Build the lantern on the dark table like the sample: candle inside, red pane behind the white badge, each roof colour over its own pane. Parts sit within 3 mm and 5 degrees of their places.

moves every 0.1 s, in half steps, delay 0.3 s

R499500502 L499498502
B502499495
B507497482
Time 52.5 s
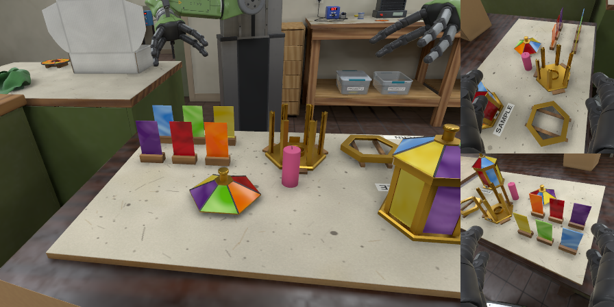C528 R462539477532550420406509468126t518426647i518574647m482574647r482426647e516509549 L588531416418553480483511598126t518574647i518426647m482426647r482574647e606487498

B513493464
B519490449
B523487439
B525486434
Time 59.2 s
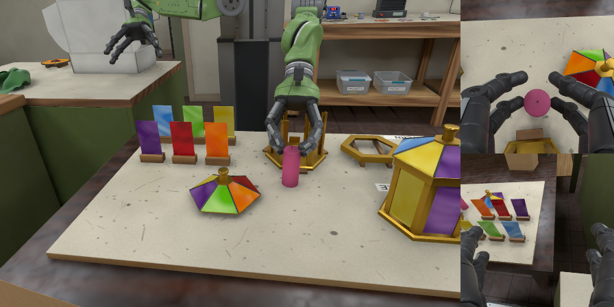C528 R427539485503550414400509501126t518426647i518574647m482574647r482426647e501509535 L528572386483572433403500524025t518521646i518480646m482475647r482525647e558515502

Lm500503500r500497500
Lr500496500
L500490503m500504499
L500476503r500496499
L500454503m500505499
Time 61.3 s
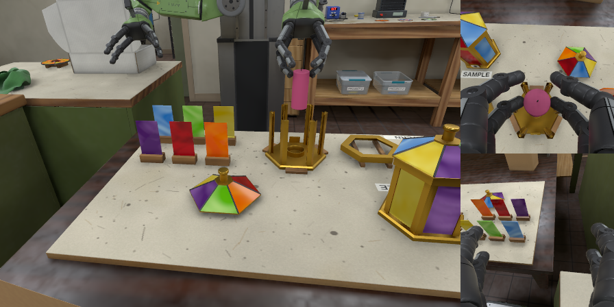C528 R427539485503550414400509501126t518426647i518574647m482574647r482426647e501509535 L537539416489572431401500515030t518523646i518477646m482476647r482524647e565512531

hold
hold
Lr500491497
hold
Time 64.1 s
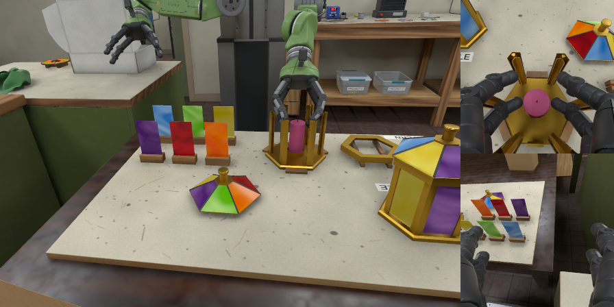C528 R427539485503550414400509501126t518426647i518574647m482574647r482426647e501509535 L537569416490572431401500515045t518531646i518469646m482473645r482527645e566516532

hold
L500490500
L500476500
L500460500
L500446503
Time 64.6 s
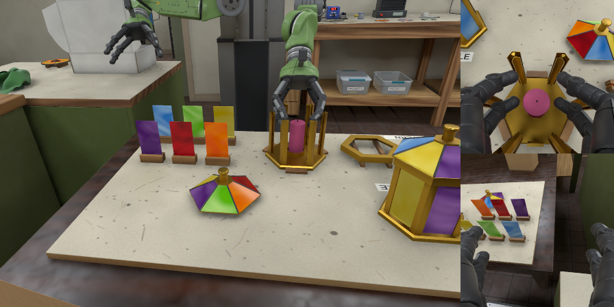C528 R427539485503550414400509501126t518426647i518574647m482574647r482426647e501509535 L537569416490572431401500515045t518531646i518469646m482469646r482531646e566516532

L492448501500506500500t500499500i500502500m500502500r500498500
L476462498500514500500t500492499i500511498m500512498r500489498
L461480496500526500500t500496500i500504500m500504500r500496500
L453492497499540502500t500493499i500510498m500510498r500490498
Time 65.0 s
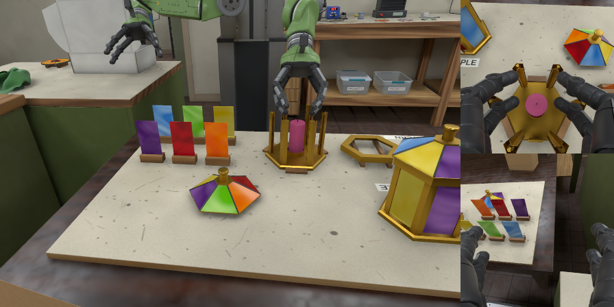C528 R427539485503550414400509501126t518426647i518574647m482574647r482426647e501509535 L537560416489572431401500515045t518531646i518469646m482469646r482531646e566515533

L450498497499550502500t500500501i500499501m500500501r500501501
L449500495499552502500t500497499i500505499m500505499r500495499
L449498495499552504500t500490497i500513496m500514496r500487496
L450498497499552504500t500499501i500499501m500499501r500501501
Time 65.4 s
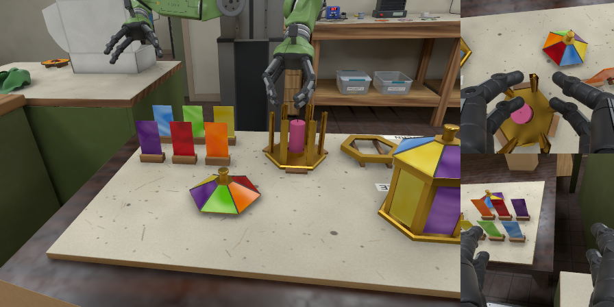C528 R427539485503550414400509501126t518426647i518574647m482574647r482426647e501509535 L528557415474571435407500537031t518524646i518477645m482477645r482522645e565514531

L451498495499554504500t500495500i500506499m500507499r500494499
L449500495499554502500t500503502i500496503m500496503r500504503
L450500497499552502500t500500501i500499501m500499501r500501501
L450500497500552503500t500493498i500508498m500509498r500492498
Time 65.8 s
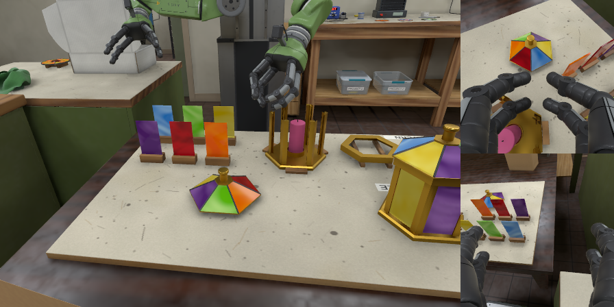C528 R427539485503550414400509501126t518426647i518574647m482574647r482426647e501509535 L516556415450570449428499569021t518519645i518483645m482483645r482517645e563515523

L451498495499552504500t500499501i500500501m500500501r500500501
L451498495499552502500t500496499i500506499m500506499r500494499
L450500497499552502500t500502502i500496502m500495502r500504502
L450500497499554502500t500501501
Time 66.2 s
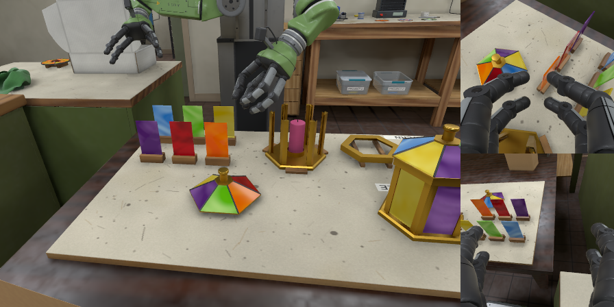C528 R427539485503550414400509501126t518426647i518574647m482574647r482426647e501509535 L505556414433569471460499591015t518516645i518485645m482486645r482515645e561515510

L450502497499550502500
L449508495499542502500
L459514499500530503500
L477518502500514500500
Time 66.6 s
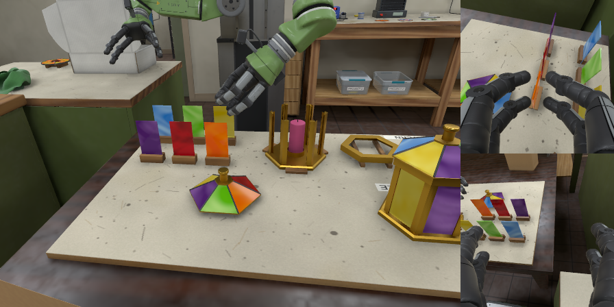C528 R427539485503550414400509501126t518426647i518574647m482574647r482426647e501509535 L494557414426568498497500600018t518517647i518483646m482484647r482517646e557511493

L492516503
hold
hold
hold
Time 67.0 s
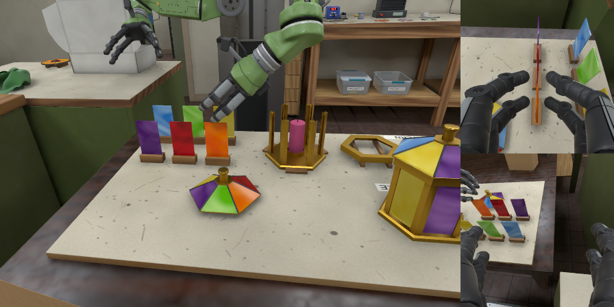C528 R427539485503550414400509501126t518426647i518574647m482574647r482426647e501509535 L487560413427567512515500599019t518517647i518482647m482483647r482517647e552506480

hold
L501508498
L501518498t500496500i500503500m500503500r500497500
L500522500t500495500i500505500m500505500r500495500
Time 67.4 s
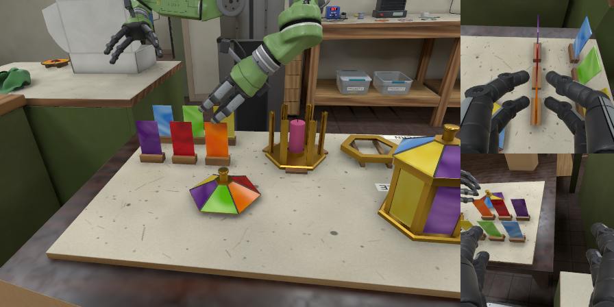C528 R427539485503550414400509501126t518426647i518574647m482574647r482426647e501509535 L487561414427567511515500599019t518517647i518482647m482483647r482517647e552506480

L500522503i500505500r500495500
L500518503t500493498i500509497m500510497r500491497
L500514503t500499500i500502500m500502500r500498500
L502506501
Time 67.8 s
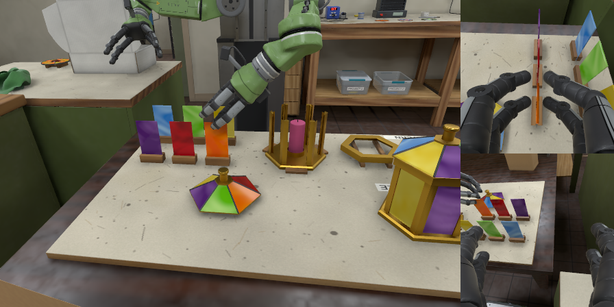C528 R427539485503550414400509501126t518426647i518574647m482574647r482426647e501509535 L487565413427567511515500599012t518514647i518485647m482486647r482515647e552506479

Lm500497501
Lt500501500
Lt500497500i500502500m500503500r500498500
Lt500494500i500505500m500505500r500495500
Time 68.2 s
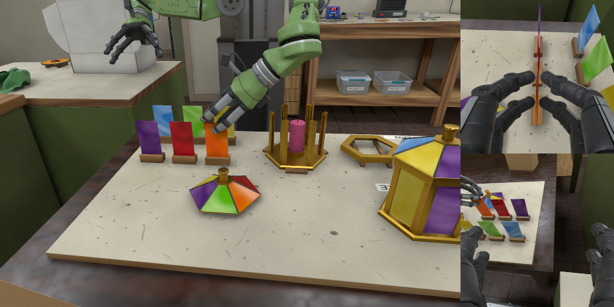C528 R427539485503550414400509501126t518426647i518574647m482574647r482426647e501509535 L487567413427567511515500599007t518511647i518489646m482489647r482511646e551506479

hold
Lt500495500i500505500m500505500r500495500
Lt500497498i500504498m500505498r500496498
Lt500490494i500515492m500516492r500485492
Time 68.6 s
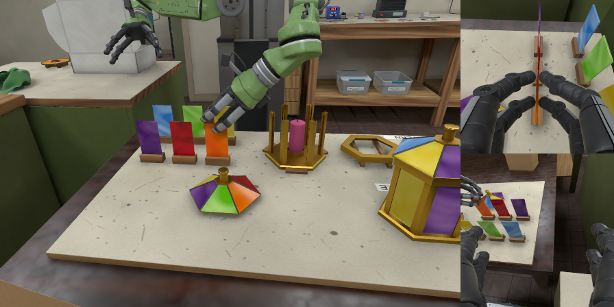C528 R427539485503550414400509501126t518426647i518574647m482574647r482426647e501509535 L487567413427567511515500599001t518508647i518491647m482491647r482509647e552506479

Lt500488493i500518490m500519490r500481490
Lt500495498i500507497m500508496r500492496
Lt500499499i500502499m500504498r500496498
L500496503
L500484503t500499499i500502499
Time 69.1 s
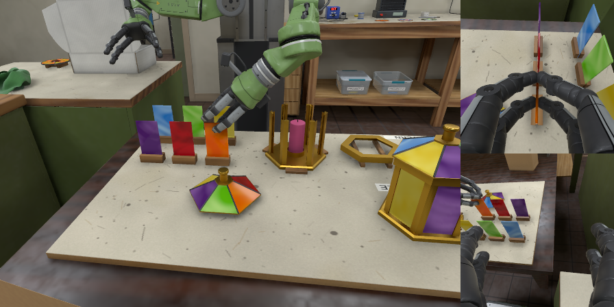C528 R427539485503550414400509501126t518426647i518574647m482574647r482426647e501509535 L487567413427567511515500599000t518505646i518494646m482493646r482507646e552506479

L499468502
L502452501
L503442503500496500500
L506436502500484500500
L509436505500470500500e514520551
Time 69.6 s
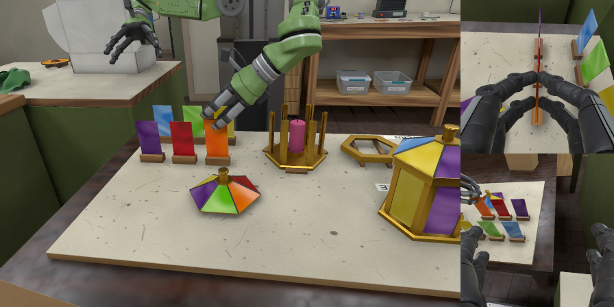C528 R427539485503550414400509501126t518426647i518574647m482574647r482426647e501509535 L487564413427567511515500599000t518506646i518493646m482493646r482508646e552506479

L516440506502458501500e516524567
L522444508502452501500e518522571
L529450506499450502500t500498499
L533456507499450502500
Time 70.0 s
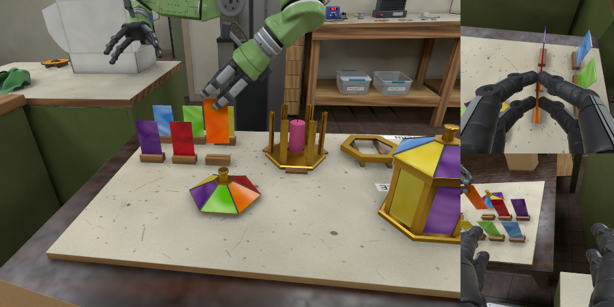C528 R427539485503550414400509501126t518426647i518574647m482574647r482426647e501509535 L488551413426567502503500600000t518506646i518493646m482493646r482508646e554508486

L540462508500450500500
L545468509500450500500
L549474510500450500500
L552480510500450500500i500503499
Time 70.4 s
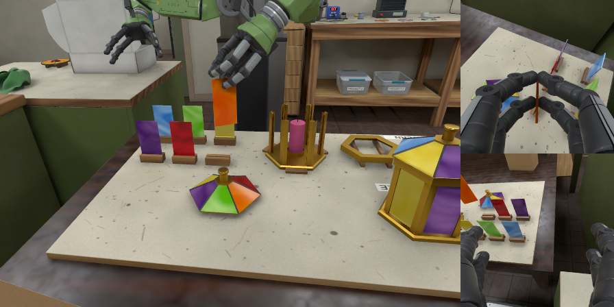C528 R427539485503550414400509501126t518426647i518574647m482574647r482426647e501509535 L494540413430567475467500594000t518506646i518493646m482493646r482508646e557512502

L553484512500450500500t500497499
L553488512500450500500
L555492510498448499500
L555496510498448499500
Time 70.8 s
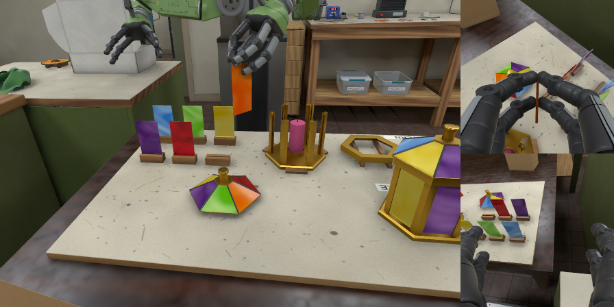C528 R427539485503550414400509501126t518426647i518574647m482574647r482426647e501509535 L505535414444567452435500576000t518506646i518493646m482493646r482508646e561513516

L556498511499450502500
L555498510499450502500
L555500510498448499500
L556500508500448497500
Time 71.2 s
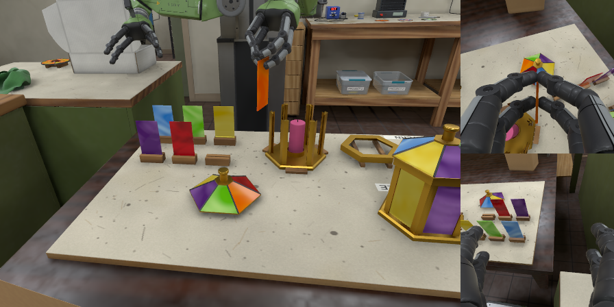C528 R427539485503550414400509501126t518426647i518574647m482574647r482426647e501509535 L517533416465567434412500547000t518506646i518493646m482492646r482508646e564512526

L557500510501448498500
L556498508500450500500
L555500510500450500500
L555502510500452500500
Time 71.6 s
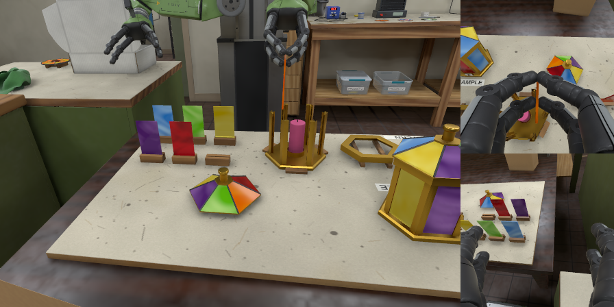C528 R427539485503550414400509501126t518426647i518574647m482574647r482426647e501509535 L530533418492567426401500511000t518506646i518493646m482493646r482508646e567511531

L550502509501462498500e495506490
L545502509501476498500e497506497
L534506506501486498500
L525510505
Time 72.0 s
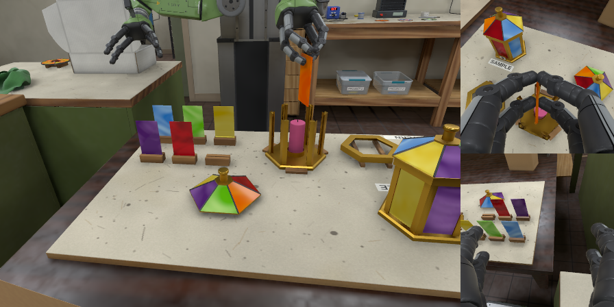C528 R427539485503550414400509501126t518426647i518574647m482574647r482426647e501509535 L542533420518567428403499476000t518506646i518493646m482493646r482508646e567511530

L513510503
L505508504
hold
L499502502
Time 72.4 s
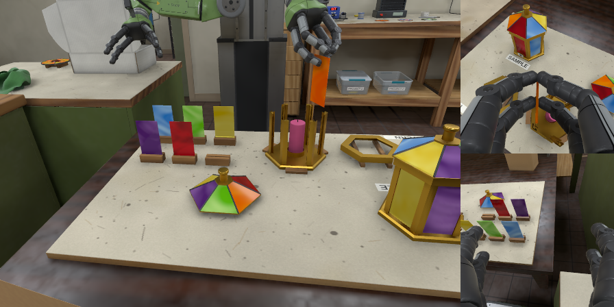C528 R427539485503550414400509501126t518426647i518574647m482574647r482426647e501510535 L550534421527567431407500464000t518506646i518493646m482493646r482508646e567512531

hold
hold
hold
hold
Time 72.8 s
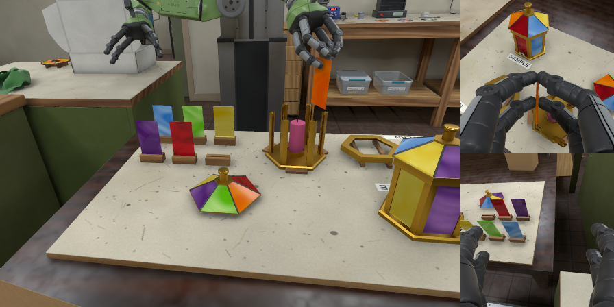C528 R427539485503550414400509501126t518426647i518574647m482574647r482426647e501510535 L551535421527567431407500464000t518506646i518493646m482493646r482508646e567512531

hold
L499504502
L497510503
L497514503
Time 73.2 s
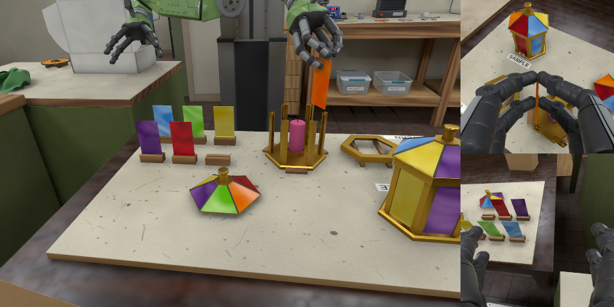C528 R427539485503550414400509501126t518426647i518574647m482574647r482426647e501510535 L551535421527567431407500464000t518506646i518493646m482493646r482508646e567512531

L500516503
L502520501
L502526501
L499542502500498500500
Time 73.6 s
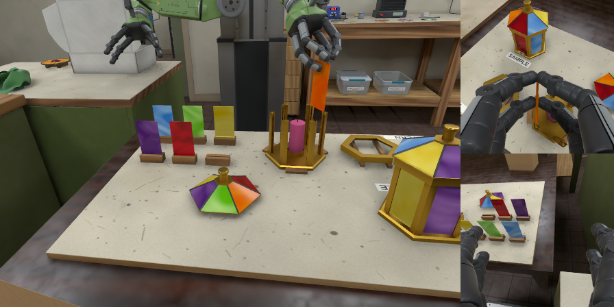C528 R427539485503550414400509501126t518426647i518574647m482574647r482426647e501510535 L550537421527567431407500464000t518506646i518493646m482493646r482508646e568512532

L499558502
L499572502
L502574501
L502566501
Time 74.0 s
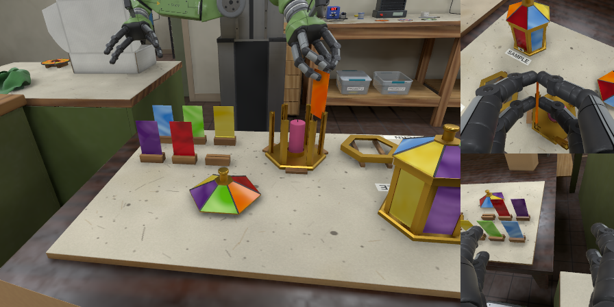C528 R427539485503550414400509501126t518426647i518574647m482574647r482426647e501510535 L551544421528567431407500463000t518506646i518493646m482493646r482508646e568513532

L500554503
L499538502
L499522502499498502500
L502508501t500501500i500501499m500501499r500498499
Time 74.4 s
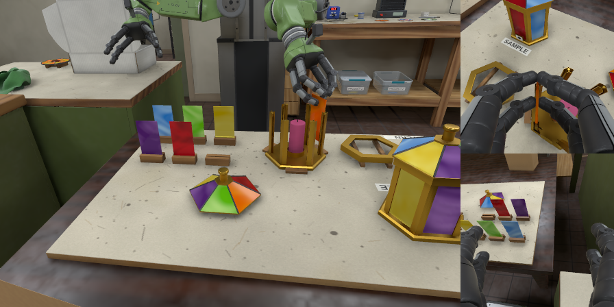C528 R427539485503550414400509501126t518426647i518574647m482574647r482426647e501510535 L551559421528567431407501463000t518506646i518493646m482493646r482508646e568515533

L502502501500500500500t500506501i500495500m500496500r500504500
Lt500509500i500492500m500492500r500507500
Lt500508500i500492500m500492500r500508500
Lt500505500i500494500
